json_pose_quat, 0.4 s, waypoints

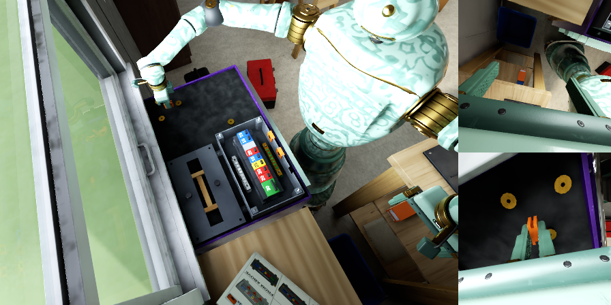R 539 -475 55, 2 -1 -100, -44 -90 0, 12. L 348 367 303, -2 0 -100, -23 -97 0, 110. Base. Camera 676 194 907, -20 -35 -91, -77 63 -8
{"right": {"position": [0.539, -0.475, 0.055], "rotation": [0.002, 0.974, -0.226, 0.011], "gripper": 0.012}, "left": {"position": [0.348, 0.367, 0.303], "rotation": [0.000, 0.993, -0.118, -0.009], "gripper": 0.110}, "base": [0.000, 0.000, 0.000]}

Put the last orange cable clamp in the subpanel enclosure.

{"right": {"position": [0.496, -0.331, 0.103], "rotation": [0.000, 0.999, 0.005, 0.037], "gripper": 0.000}, "left": {"position": [0.347, 0.368, 0.303]}}
